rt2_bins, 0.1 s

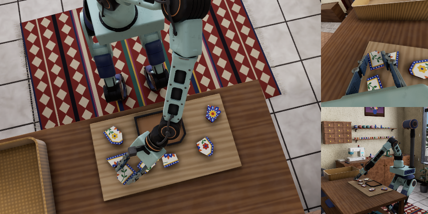R 609 -126 75, 33 -66 -68, -90 -44 -1, 48. Camera 638 -12 1062, -23 7 -97, 27 96 1

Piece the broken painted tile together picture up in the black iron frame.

0 125 130 128 128 128 143 191
